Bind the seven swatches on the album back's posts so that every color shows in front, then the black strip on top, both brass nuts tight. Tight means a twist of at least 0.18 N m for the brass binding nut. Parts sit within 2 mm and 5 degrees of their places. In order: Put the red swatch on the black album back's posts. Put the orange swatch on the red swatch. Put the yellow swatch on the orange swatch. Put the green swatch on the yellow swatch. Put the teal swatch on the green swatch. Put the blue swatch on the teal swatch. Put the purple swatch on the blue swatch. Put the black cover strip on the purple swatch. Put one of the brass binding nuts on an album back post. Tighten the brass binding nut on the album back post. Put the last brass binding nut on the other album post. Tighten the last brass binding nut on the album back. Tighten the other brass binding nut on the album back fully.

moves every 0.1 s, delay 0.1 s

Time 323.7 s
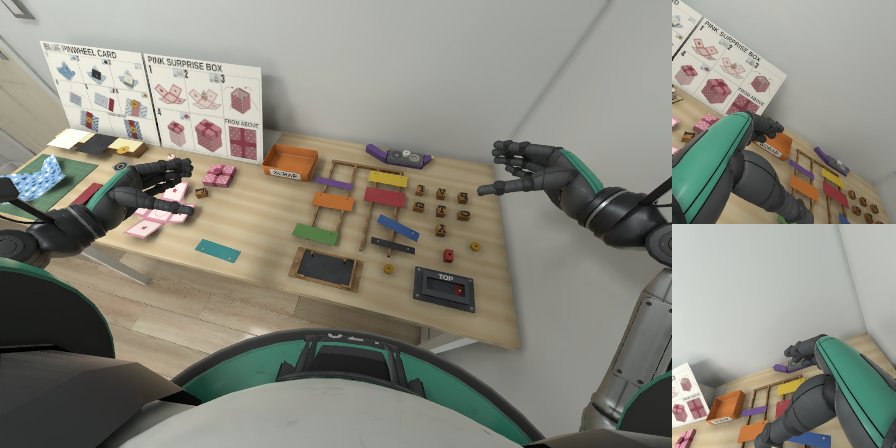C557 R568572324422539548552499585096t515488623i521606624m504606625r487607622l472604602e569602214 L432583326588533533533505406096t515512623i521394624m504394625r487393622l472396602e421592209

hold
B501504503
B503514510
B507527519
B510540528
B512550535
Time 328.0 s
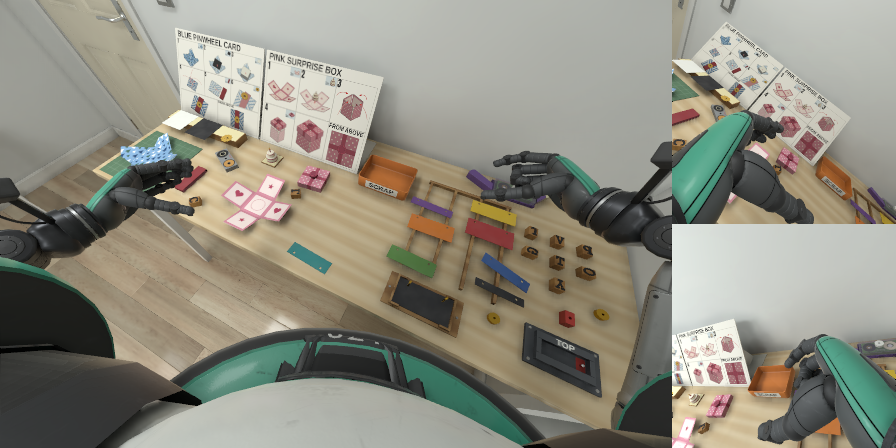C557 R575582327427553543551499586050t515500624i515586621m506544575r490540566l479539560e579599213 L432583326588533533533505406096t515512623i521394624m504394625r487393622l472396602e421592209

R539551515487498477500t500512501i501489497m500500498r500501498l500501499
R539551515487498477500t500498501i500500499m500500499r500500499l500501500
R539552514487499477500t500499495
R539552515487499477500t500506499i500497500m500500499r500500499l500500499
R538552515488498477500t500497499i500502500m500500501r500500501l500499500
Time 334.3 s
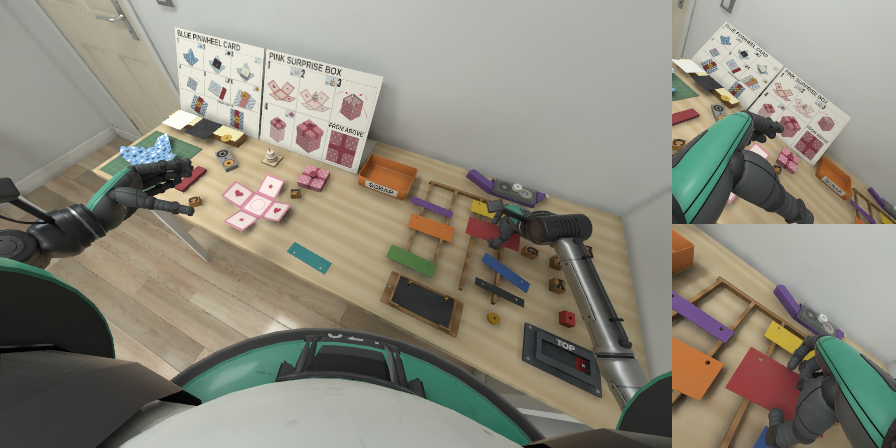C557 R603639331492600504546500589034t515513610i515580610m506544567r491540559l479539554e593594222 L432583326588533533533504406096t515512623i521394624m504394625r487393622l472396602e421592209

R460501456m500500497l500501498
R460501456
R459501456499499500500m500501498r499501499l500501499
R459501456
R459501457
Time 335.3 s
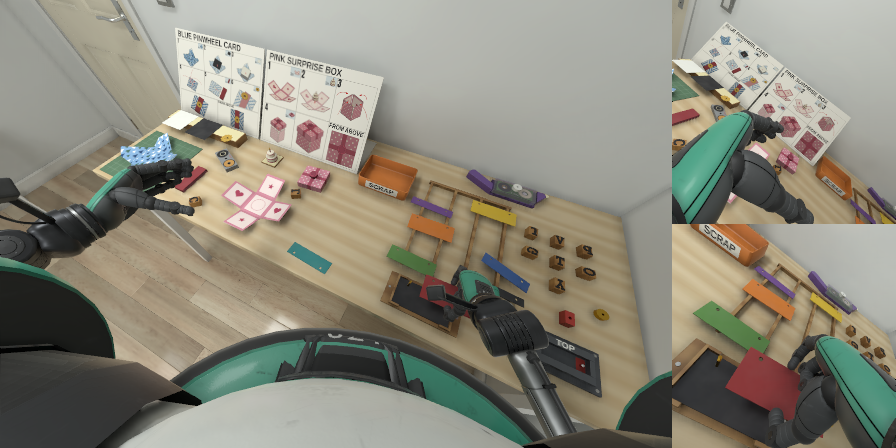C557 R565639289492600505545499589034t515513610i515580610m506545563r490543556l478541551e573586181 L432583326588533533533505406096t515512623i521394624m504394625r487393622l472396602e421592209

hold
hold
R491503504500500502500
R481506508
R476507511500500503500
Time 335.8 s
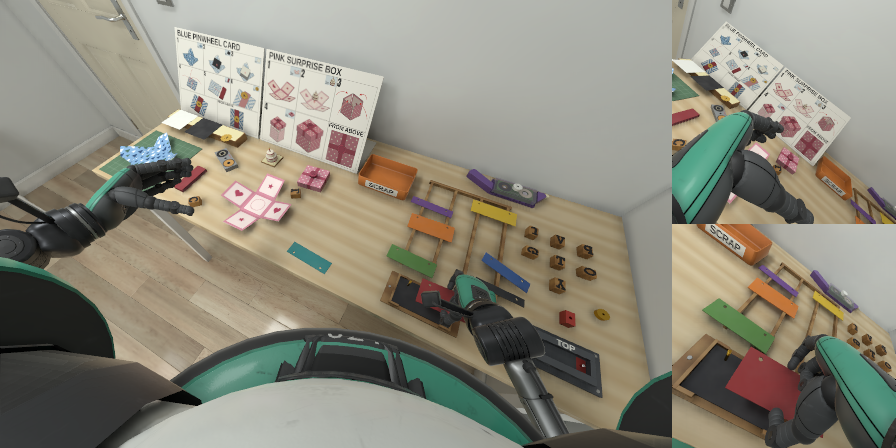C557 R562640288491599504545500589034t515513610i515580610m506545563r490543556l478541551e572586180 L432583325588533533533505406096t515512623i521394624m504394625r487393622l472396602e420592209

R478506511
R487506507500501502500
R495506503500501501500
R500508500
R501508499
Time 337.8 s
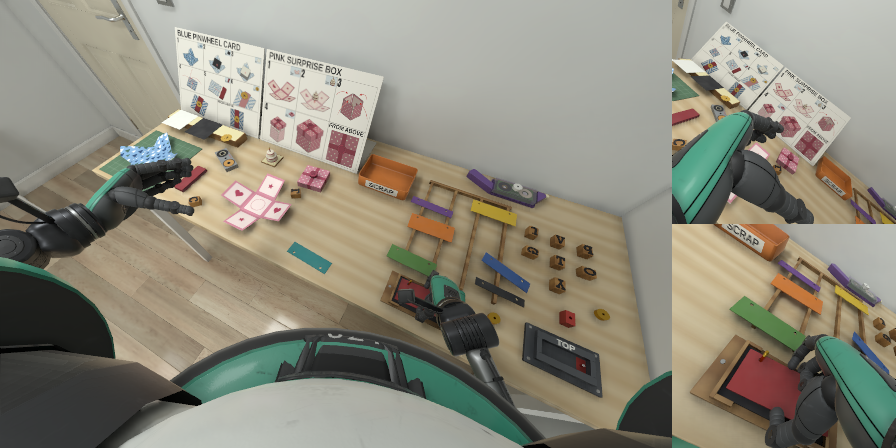C557 R554651292485599506545501589034t515514609i515581610m506545563r490543556l478541551e566590184 L432583325588533533533505406096t515512623i521394624m504394625r487393622l472396602e421592209

R500500500
hold
Rt500506499i501494498
R500499500t500502500i500498500
R500497500t500499501i500500501
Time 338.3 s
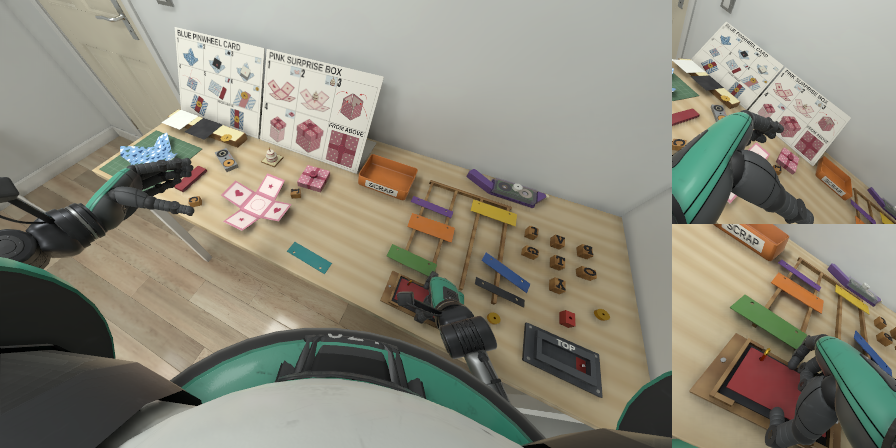C557 R554652292485599507545501589034t515514609i515581610m506545563r490543556l478541551e566590184 L432583325588533533533505406096t515512623i521394624m504394625r487393622l472396602e421592209

R500495500t500498502i500501503
R500492500t499497503i500503504
R500483501t500497505i500504505m500499504r500499502l500499503
R502475505t500498504m500499506r500498506
R509475520m500500506r500499505l501498506e511509517
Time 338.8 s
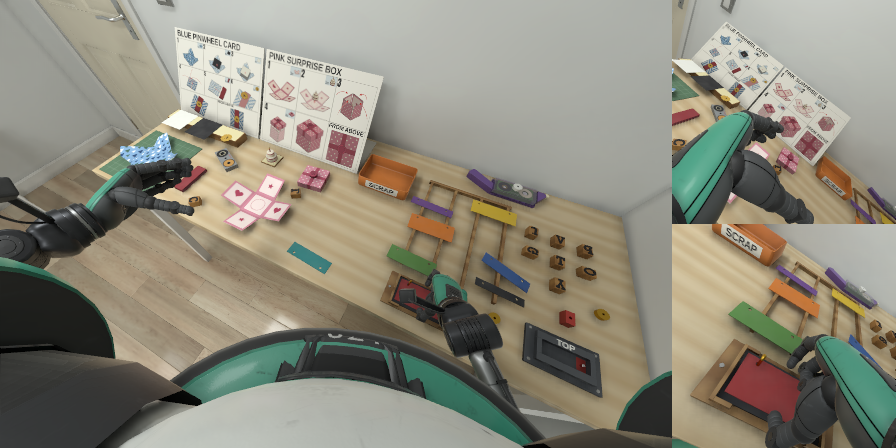C557 R554646292485599507545501589039t515510614i515585616m506544565r490542557l478541552e566590183 L432583325588533533533505406096t515512623i521394624m504394625r487393622l472396602e421592209

R516480537500499500500t500499501m500500506l501499503
R522488550500498499500m500500505r500498503
R524495554m500500504r500498504l500500502
R524499555500499499500
R524499555500499499500m500500501
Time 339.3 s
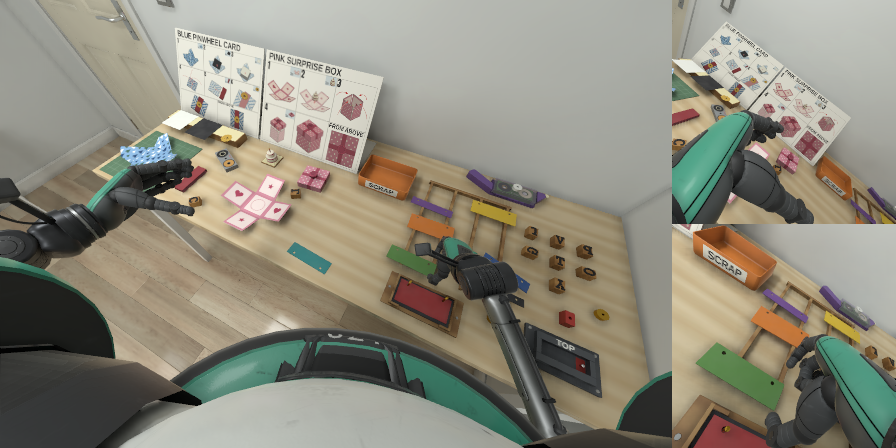C557 R563640313486599506544500590040t515509615i515585617m506544573r490540564l479539557e572598201 L432583326588533533533504406096t515512623i521394624m504394625r487393622l472396602e421592209

R523499555500498499500r500501501l500500502
R523500553
R520504545501499500500
R516506535
R509504520
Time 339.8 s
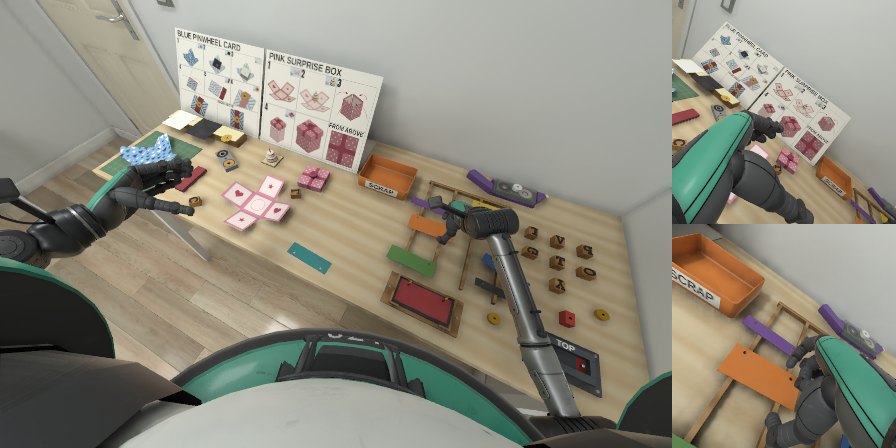C557 R574641339486599505541501591040t515509615i515585617m506544574r490540566l478539559e577601228 L432583325588533533533504406096t515512623i521394624m504394625r487393622l472396602e421592209

R503501507501500499500
hold
hold
R500500499500500500500
hold
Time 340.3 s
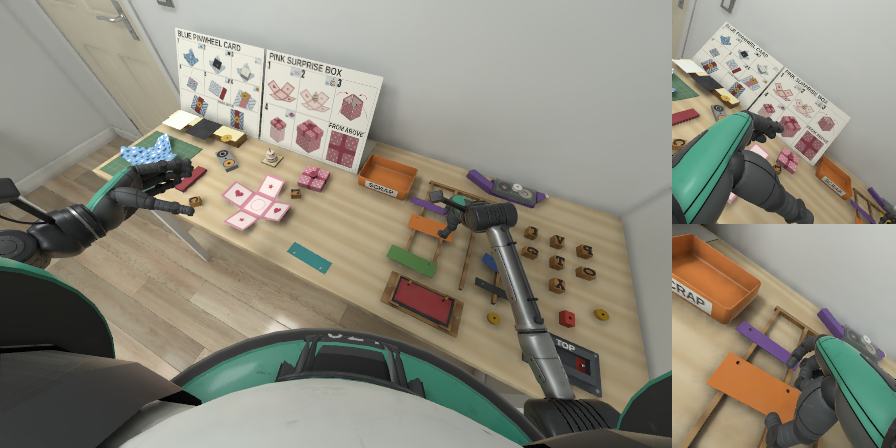C557 R576642343487599506541499591040t515509615i515585617m506544574r490540566l478539559e577601232 L432583326588533533533505406096t515512623i521394624m504394625r487393622l472396602e421592209

R498503501t500502500i500498500
R494507503t500506500i500494500m500500499r500500499l501500499
R490511505500501500500t500501500i500498500m500500501r500500501l501500500
R488514506t500503500i500497500m500500499r500500499
R489515506t501505499i501495499m500500497r500500497l500500498
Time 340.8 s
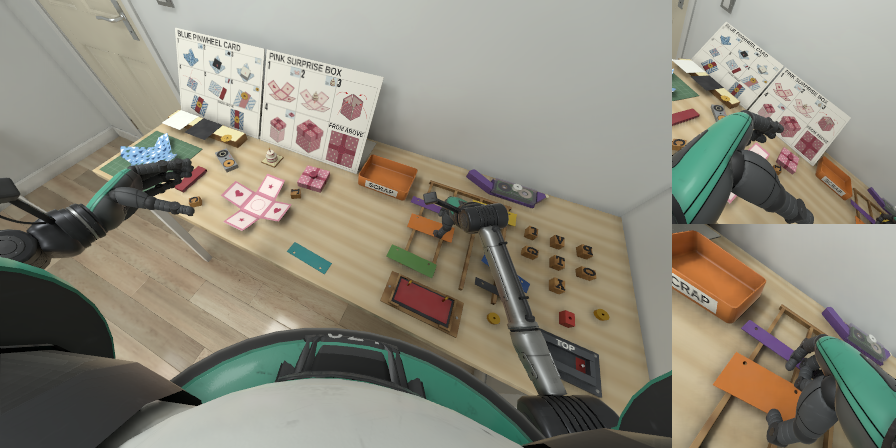C557 R573645344487599506542500591035t515512615i515581617m506544574r490540566l479539559e576601233 L432583326588533533533505406096t515512623i521394624m504394625r487393622l472396602e421592209

R493515504t501507499i501493499
R497514502m500500497r500500497l501500497
R499511500t500503499i500498499m500500497r500500497l501501498
R500507499t499494500i499507500m500500504r500500503l500500503
Rt499498500i499505501m500500503r500500503l500500503
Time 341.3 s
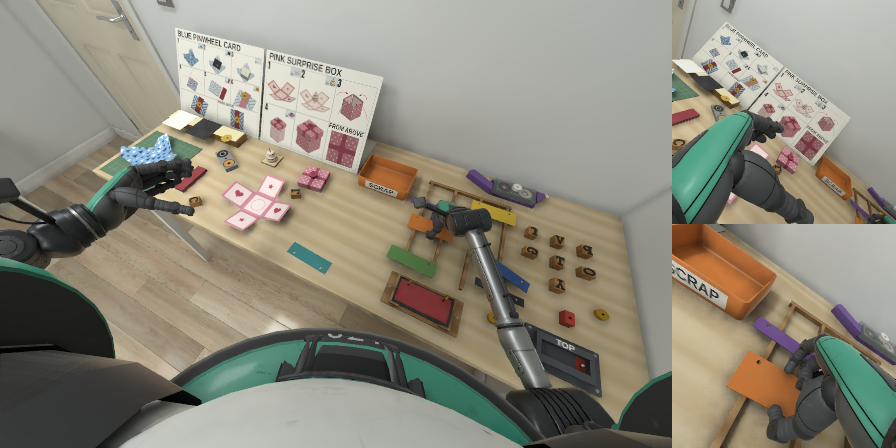C557 R570651346487599507542499591027t516517614i516575615m506544569r490540561l479540556e573602235 L432583326588533533533505406096t515512623i521394624m504394625r487393622l472396602e421592209

R500506499t500501498i500501499m500500499r500501499l500500499
Rt500496499i499507500m500500502r500500502l500500501
Rt500496499i499509500
R501502499t499492504i499512505m500500503r500500502l500500502
R502498500t500496504i499513506r500500501l500500501
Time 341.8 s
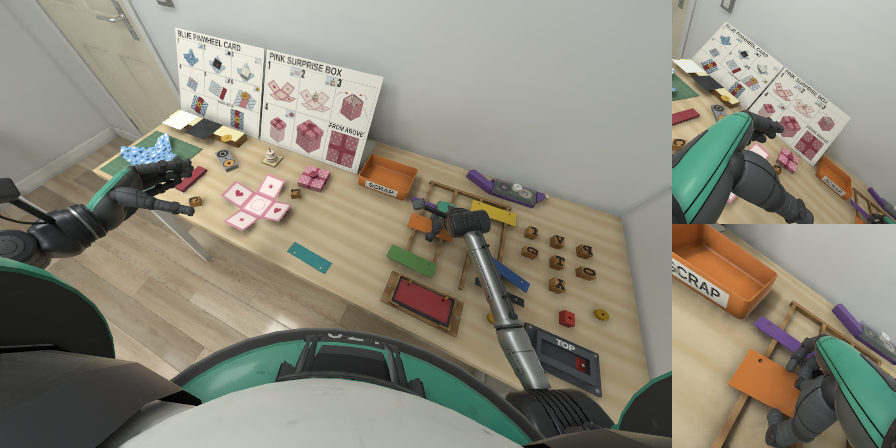C557 R570651346488599507542499591034t515512613i516578612m506543574r491540566l479539559e573602235 L432583326588533533533505406096t515512623i521394624m504394625r487393622l472396602e421592209

R502498501i499514507
Ri500502502
Ri500496500
R500501500
R501502500i500497499
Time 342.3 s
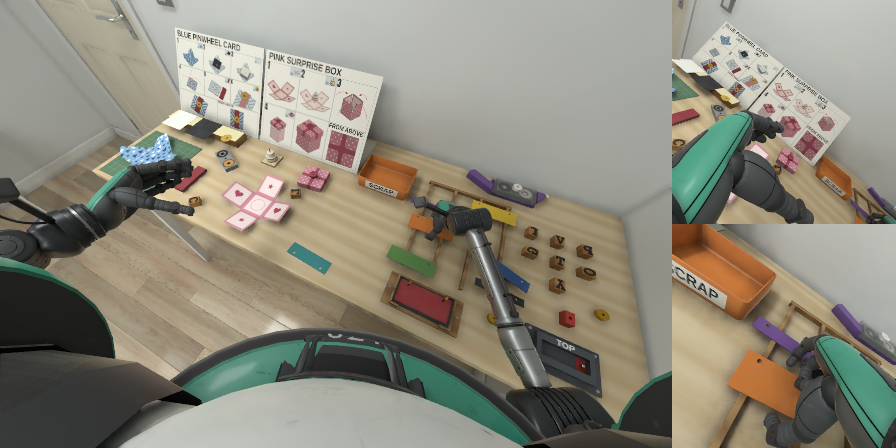C557 R570651346487599506542500591042t515509617i515588619m506544574r491540566l479539560e573602235 L432583326588533533533504406096t515512623i521394624m504394625r487393622l472396602e421592209

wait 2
R500500500t500499500
hold
R499501499t500504493i501494492
R500504499t501511489i502489489
R500504500t501512491i501489492
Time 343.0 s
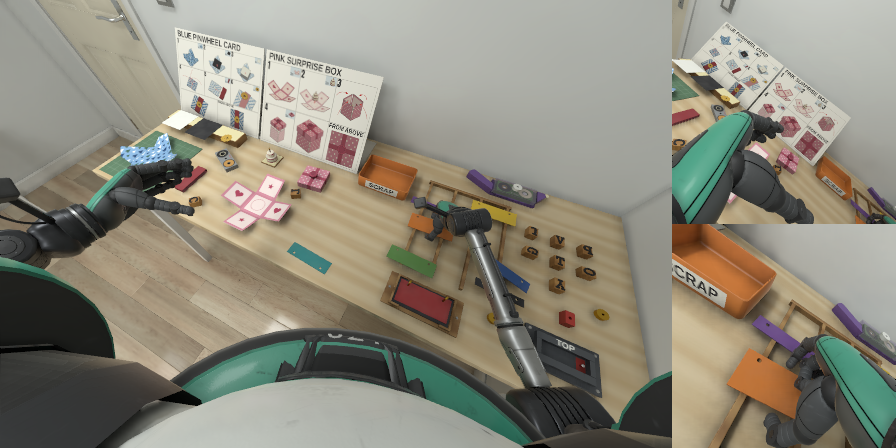C557 R571652346487599506542500591039t515510616i515584616m506544574r491540566l479539560e573602235 L432583326588533533533505406096t515512623i521394624m504394625r487393622l472396602e421592209

Rt500501500i499500500r500500499
Rt499501502i500497501m500500497r499500497l500500498
Rt499504501i501494500l501500497
Rt499502501i500497500m500500497r500500497
R500497499t499502500i500497499m500500497r500500497l501500498
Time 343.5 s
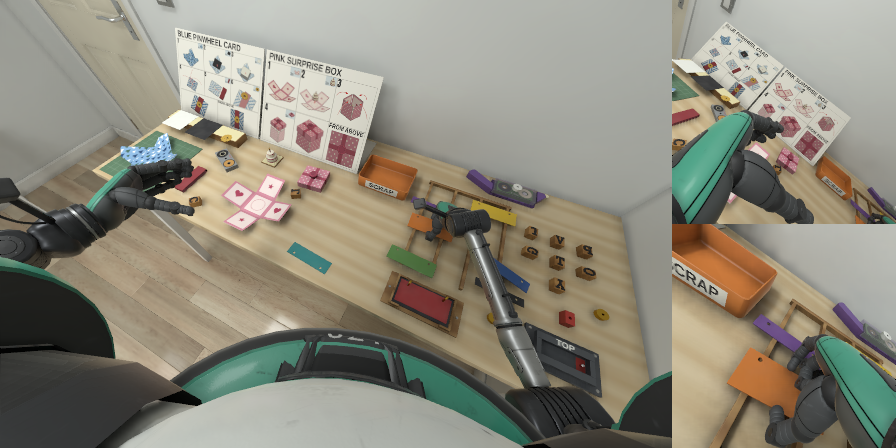C557 R571652346487599506542500591030t516516610i516578610m506544572r490540564l479539558e573602236 L432583326588533533533505406096t515512623i521394624m504394625r487393622l472396602e421592209

R500489499m500500497l500500498
R499479493m500500497r500501498e506500494
R497471480500501500500t500503499i500497499m500500497r500501498l500501498e507500483
R494475462t501504499i501496499m500500497r500501498
R491486445500501500500t501505499i501495499r500501498l501501498
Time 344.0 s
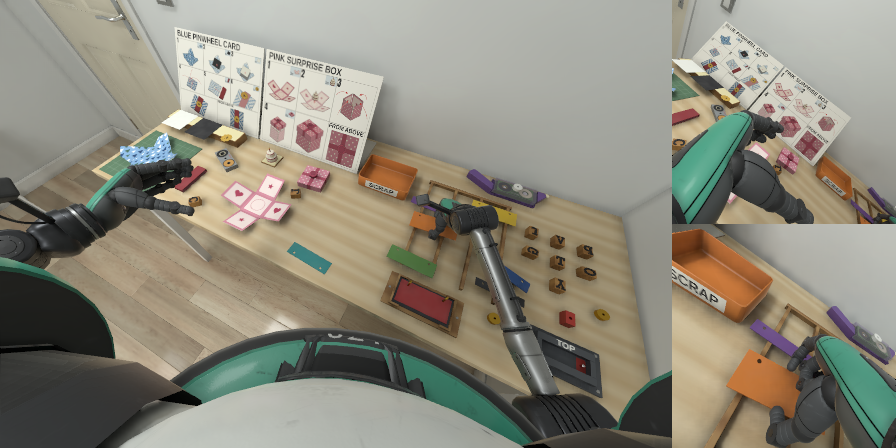C557 R570645342487599506542500591030t515515610i516577610m506544567r490541560l479540555e575602232 L432583325588533533533504406096t515512623i521394624m504394625r487393622l472396602e421592209

R489496434499501500500m500501498r500501498l500501498
R489500430m500501498r500501498
R489501431499501500500t500506499m500501498r500501498l500501498
R489501433
R491500441499501500500m500500499r499501499
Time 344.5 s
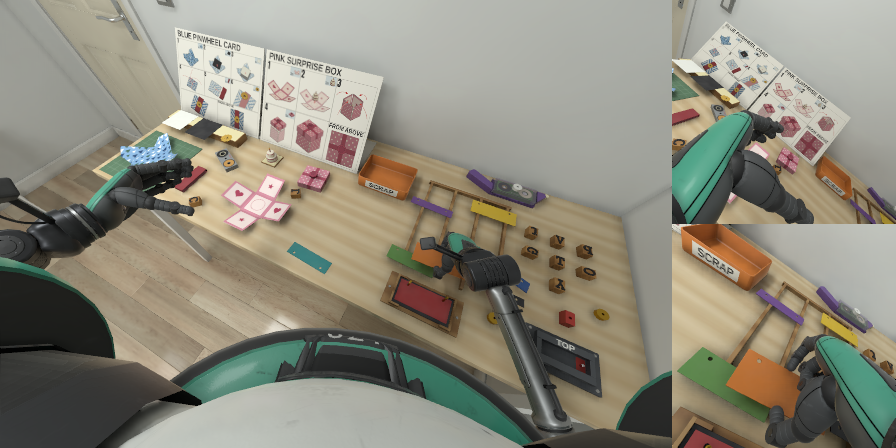C557 R565641311488599506544500590031t516515610i516577610m506545564r490542557l478541552e574598201 L432583326588533533533505406096t515512623i521394624m504394625r487393622l472396602e421592209

R493500452e496472454
R495501468500501501500e498479470
R497501485
hold
R500500501499500500500
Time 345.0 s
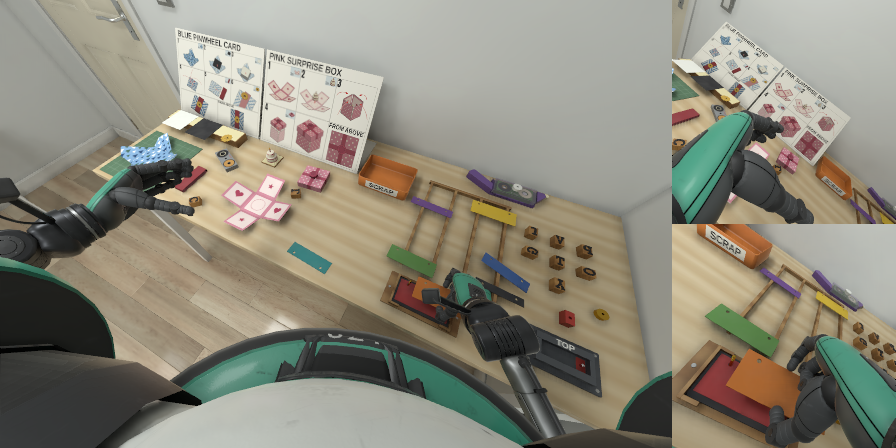C557 R562641290487599507546500589030t516515610i516577610m506545563r490543556l478542551e571586181 L432583326588533533533505406096t515512623i521394624m504394625r487393622l472396602e421592209

hold
hold
R493501502500500501500
R486502505500499502500
R482503507501499503500
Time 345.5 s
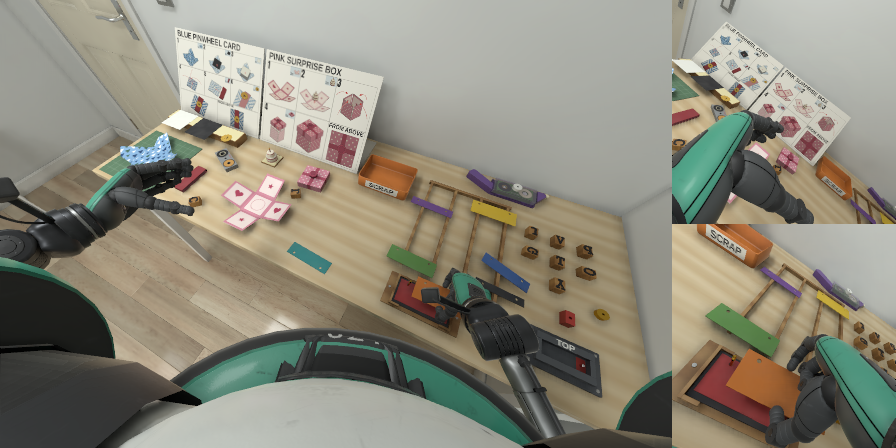C557 R561641290487599506546501589030t516515610i516577610m506545563r490543556l478542551e571587181 L432583326588533533533505406096t515512623i521394624m504394625r487393622l472396602e421592209

R483503507501500503500
R489504504
R496505502
R500508500
R500509500
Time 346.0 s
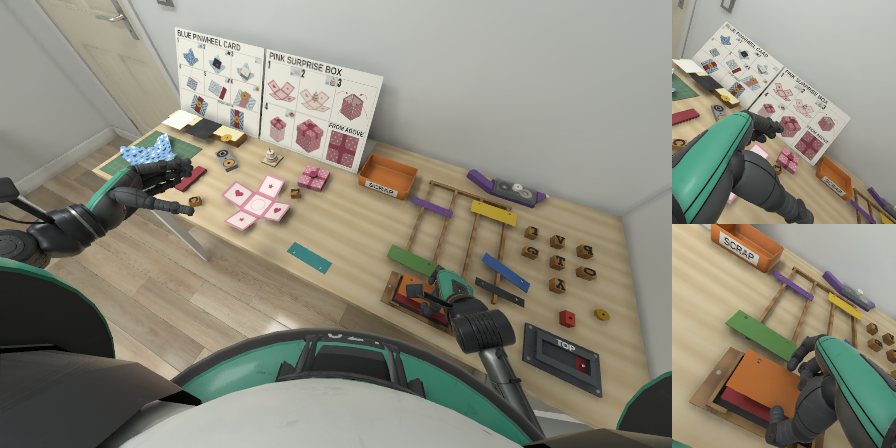C557 R554643293483598507545502589030t516515610i516577610m506545563r490543556l478542551e567589184 L432583326588533533533504406096t515512623i521394624m504394625r487393622l472396602e421592209

R500506500
hold
hold
R501511500500500502500
R501520499500499503500
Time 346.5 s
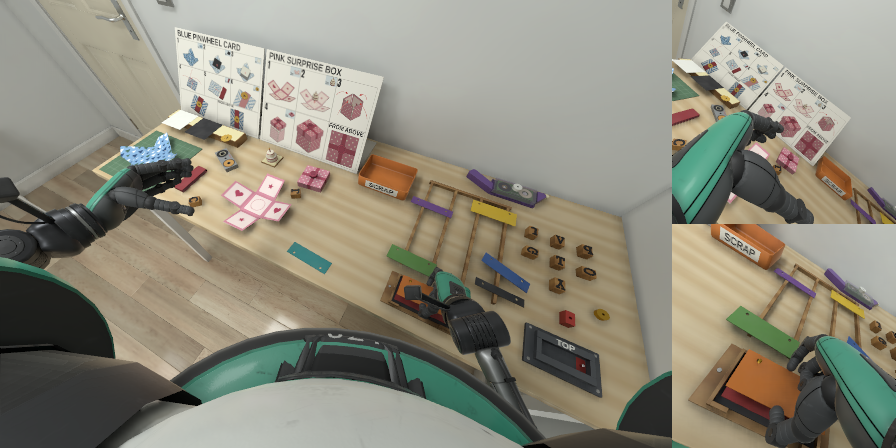C557 R554646293483598507545501589030t516515610i516577610m506545563r490543556l478542551e567590184 L432583326588533533533505406096t515512623i521394624m504394625r487393622l472396602e421592209

R501517499
R501506500
hold
R500500500
Rt500504499i500496499
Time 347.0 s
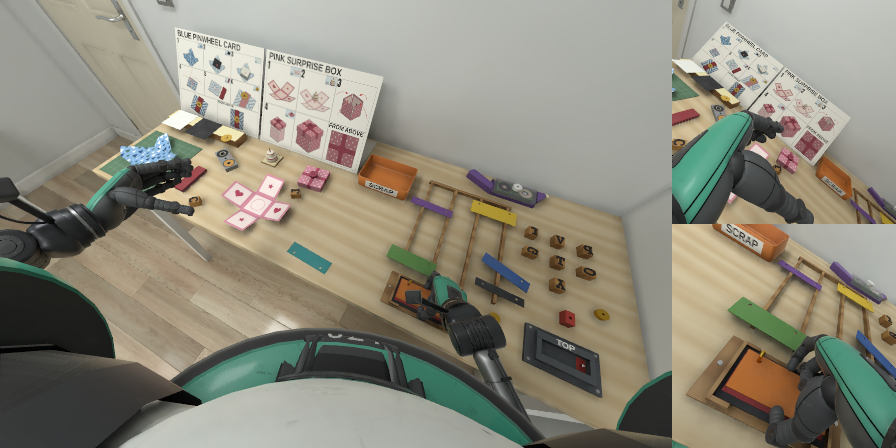C557 R555651293481598507545503589030t516515610i516577610m506545563r490543556l478542551e568590184 L432583326588533533533505406096t515512623i521394624m504394625r487393622l472396602e421592209

Rt500501500i500499500
R500499500t500500501i500500501
R500498500t500499502i500501502
R500495500
R500486500t500498501i500502502m500499504r500498502l500499501
R502477503t500498500i500502501m500500506r500499504l501498505
R514474513i500502500m500500506l500499504
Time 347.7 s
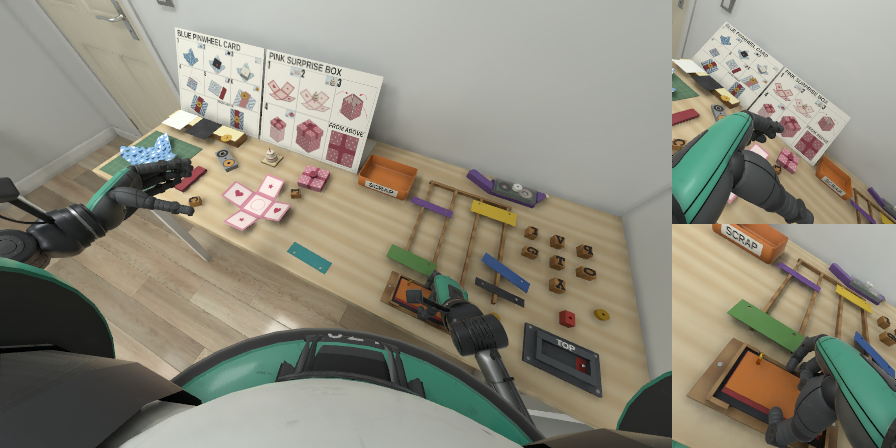C557 R555649293481598507545503590032t515514612i516579612m506544564r490542557l478541551e568589184 L432583326588533533533505406096t515512623i521394624m504394625r487393622l472396602e421592209

R528476525500500499500i499502500m500500506r500499507l500499503
R540485535m500499505l500500502e529512532
R547494541500500499500t499499500e531511538
R550498544500500498500m500500502r500500502l501500502e530509541
R550498544
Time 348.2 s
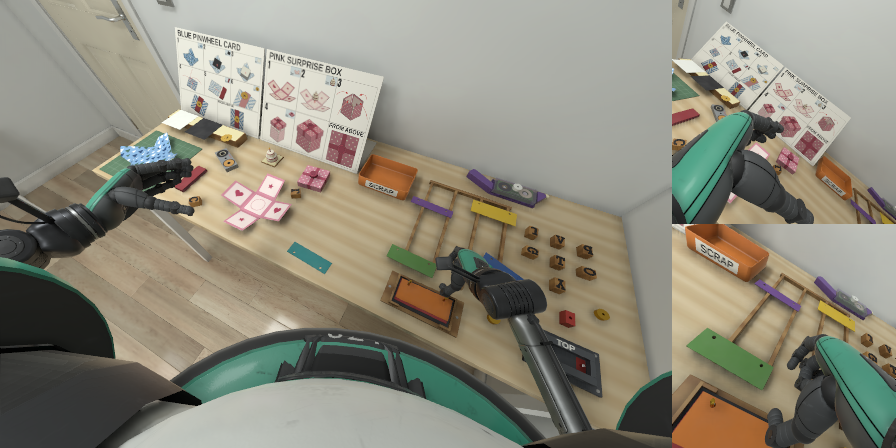C557 R569640305482598507544502590035t515512612i515581613m506543573r490540565l478540556e579594196 L432583326588533533533505406096t515512623i521394624m504394625r487393622l472396602e421592209

R550499543l500500502
R550499543501500498500
R550499543l500500501
R550499542
R549499542500501498500
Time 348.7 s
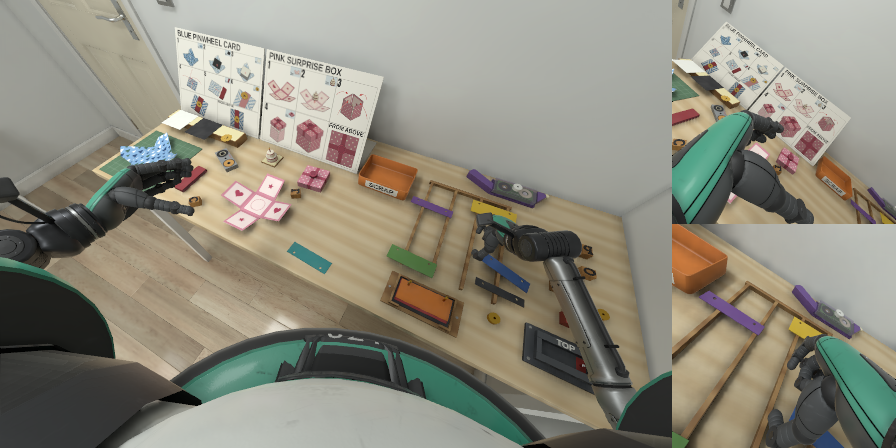C557 R595640328484599507544501590036t515512612i515581613m506544574r490540566l478540559e592595218 L432583326588533533533505406096t515512623i521394624m504394625r487393622l472396602e421592209

R548499542
R547500541501500498500l501499501
R545502539501500498500
R537504532
R527505523
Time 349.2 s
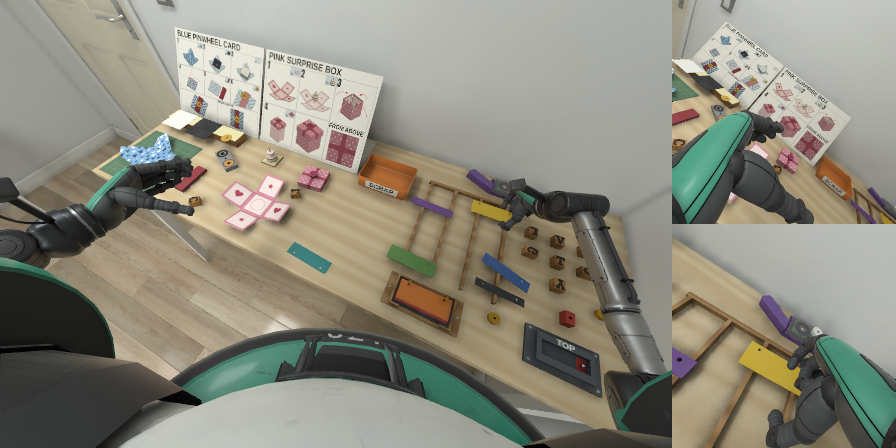C557 R620640349486599506544500590036t515512612i515581613m506544574r490540566l479539560e598589241 L432583325588533533533505406096t515512623i521394624m504394625r487393622l472396602e421592209

R513504512
R504502504
hold
R499501499500500499500
hold
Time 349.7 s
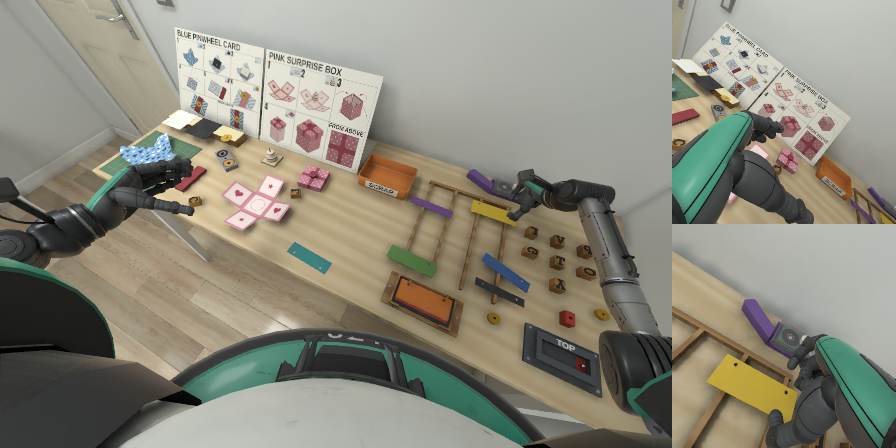C557 R627641356487599507544500590036t515512612i515581613m506544574r490540566l479539560e599586250 L432583326588533533533504406096t515512623i521394624m504394625r487393622l472396602e421592209

hold
hold
hold
R496501498493500501500t500501499i500500499
R491503496487499501500
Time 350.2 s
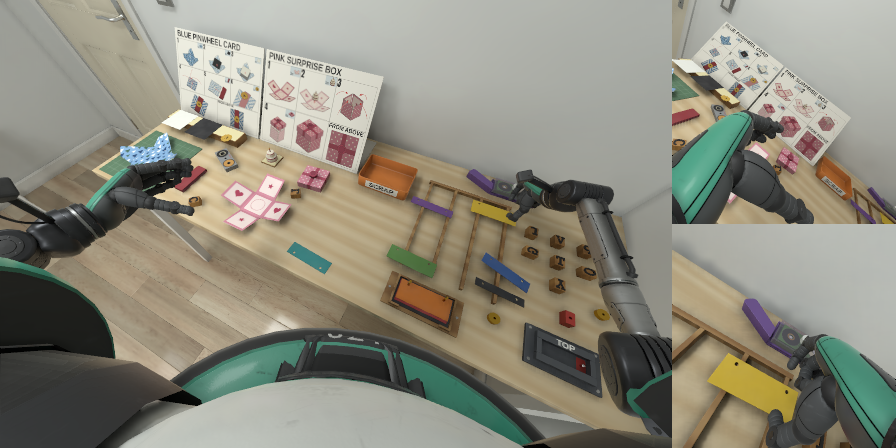C557 R627642355487599506544500590036t515512612i515581613m506544574r490540566l479539560e599586250 L432583326588533533533505406096t515512623i521394624m504394625r487393622l472396602e421592209

R489503496483499502500
R489504495483499502500
R488503495483500502500
R489505494483500502500
R492508496486500502500
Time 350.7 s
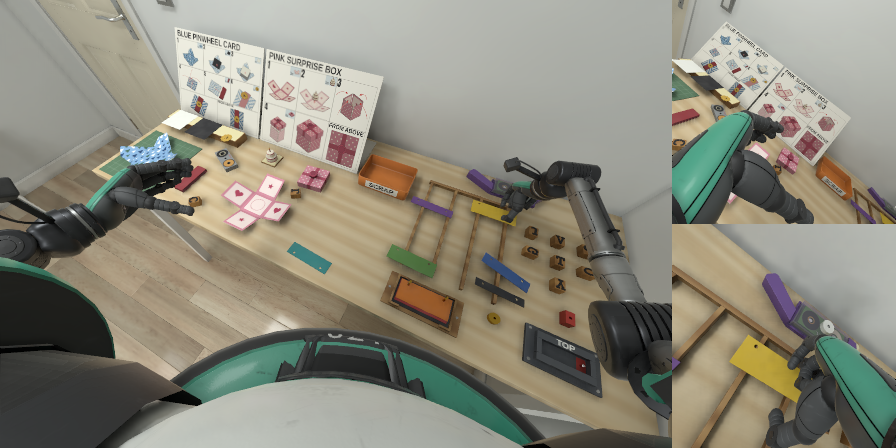C557 R621644352484596477543527586035t515513611i515581612m506544574r490540566l479539560e597582259 L432583325588533533533505406096t515512623i521394624m504394625r487393622l472396602e421592209

R495512498491499501500
R497512499
R499510499
R500505500500500500500
R500502500
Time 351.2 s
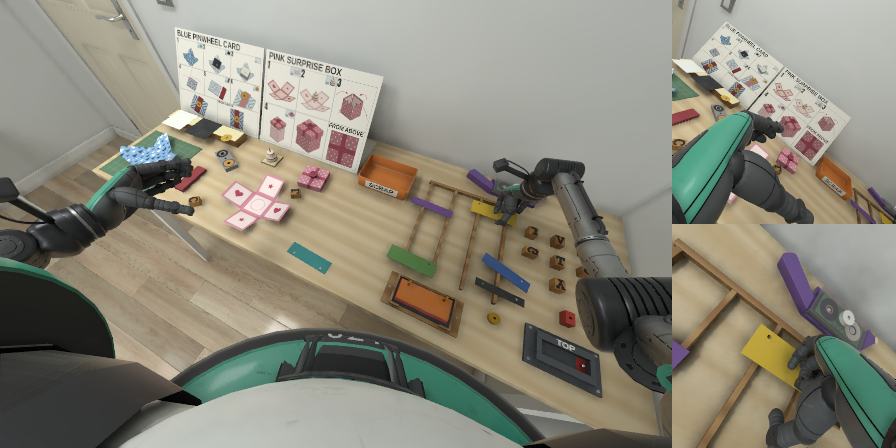C557 R619649350483593467542537583034t515513611i515581611m506544574r490540566l479539560e595579266 L432583325588533533533504406096t515512623i521394624m504394625r487393622l472396602e421592209

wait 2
R500502499i500501501
R499503498
R497503493i500502501
R494503488
R493503484
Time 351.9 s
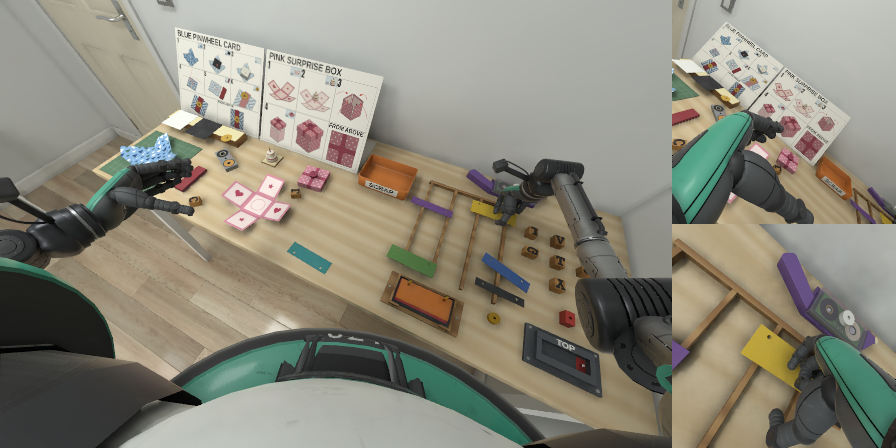C557 R619649350483593467542537583034t515513611i515581611m506544574r490540566l479539560e595580265 L432583326588533533533505406096t515512623i521394624m504394625r487393622l472396602e421592209

R493502484
R496495488501500500500
R499488495504500500500
R505487502510501499500
R510491505514501498500i500499500
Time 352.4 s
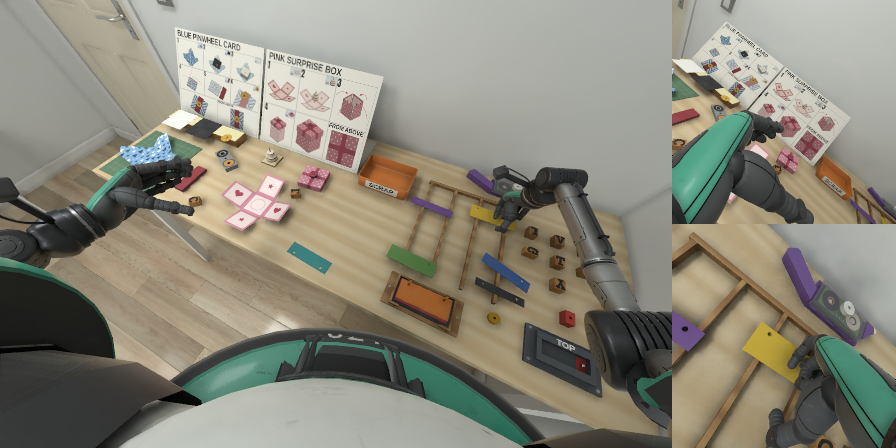C557 R616647344484594470542534584035t515513611i515582612m506544574r490540566l479539560e597584256 L432583326588533533533504406096t515512623i521394624m504394625r487393622l472396602e421592209

R513495506516501498500
R513497507517501498500
R513499507517501498500
R512499507516501498500
R508499504511501499500
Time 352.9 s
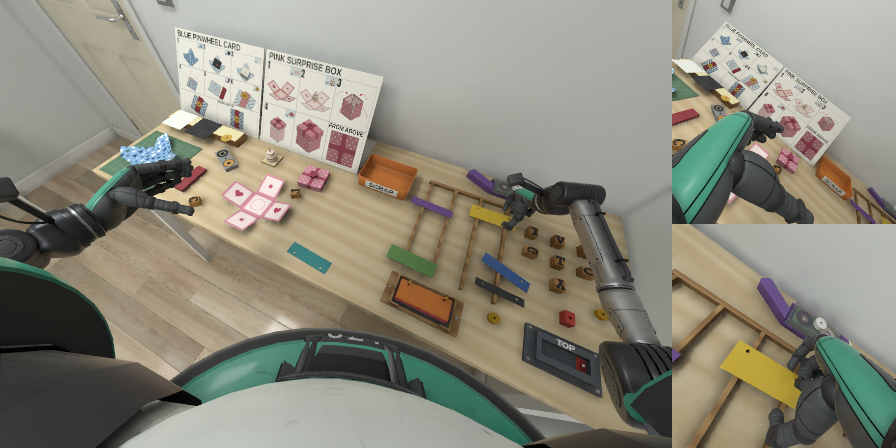C557 R622644349487599497544509589035t515513611i515581612m506544574r490540566l479539560e599587246 L432583326588533533533505406096t515512623i521394624m504394625r487393622l472396602e421592209

hold
R500500500
hold
R499501501
R494505504
R489510508
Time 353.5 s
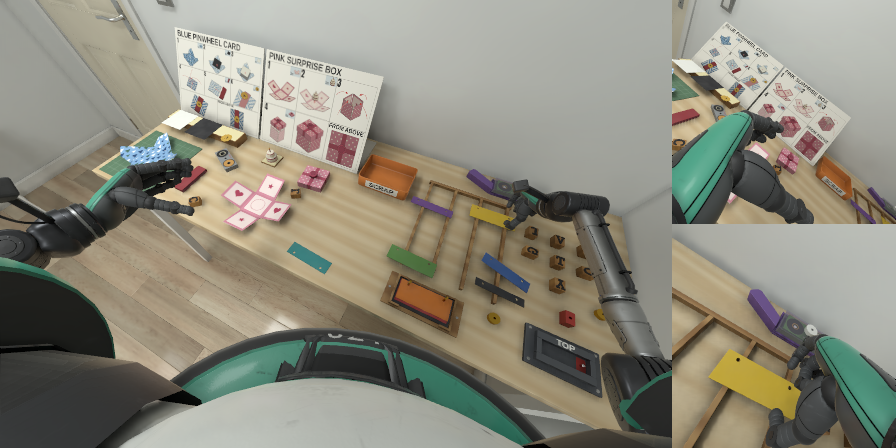C557 R624644350488599506545500589035t515513611i515581612m506544574r490540566l479539560e598588244 L432583326588533533533505406096t515512623i521394624m504394625r487393622l472396602e421592209

R487514510
R489517509
R494516505
R498513501
hold
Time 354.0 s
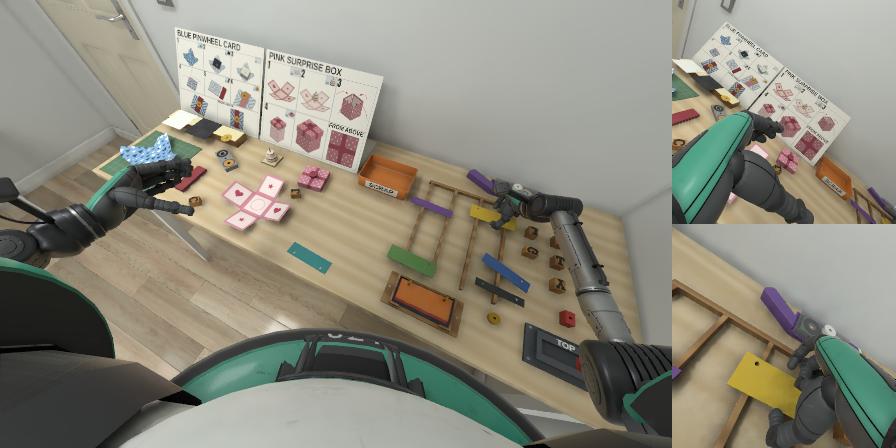C557 R619651354487599506545500589035t515513611i515581612m506544574r490540566l479539560e595590248 L432583325588533533533504406096t515512623i521394624m504394625r487393622l472396602e421592209

R500502500
hold
hold
R500501500t501502497i501497496
R500502500t502508495i502492495
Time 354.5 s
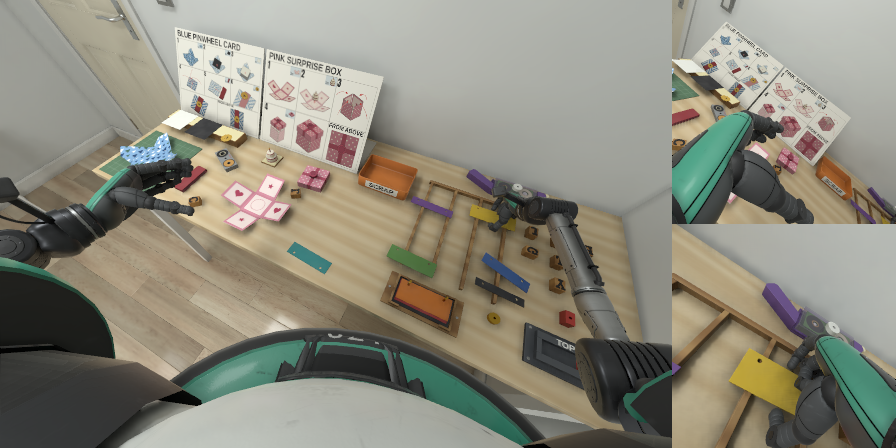C557 R619653354488599506545500589034t515513611i515581612m506544574r490540566l479539560e594590249 L432583325588533533533504406096t515512623i521394624m504394625r487393622l472396602e421592209

R500502500t501506498i500499500
Rt500502499i500498499m500500499r500500499l500500499
Rt500501500i500497499m500500497r500500497l500500498
Rl501500497
R500499500t501503499i501496498m500500497r500500497
